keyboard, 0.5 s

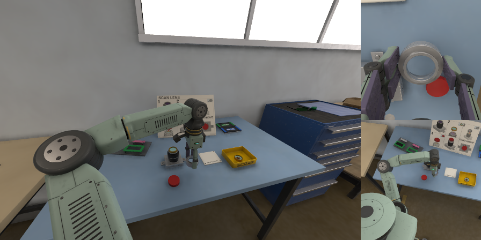R 54 397 420, 0 100 1, 19 1 -98, 56. Base. Camera 475, 0 42 91, 100 0 0

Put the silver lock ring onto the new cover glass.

> a74 r38 w54 q15 x9
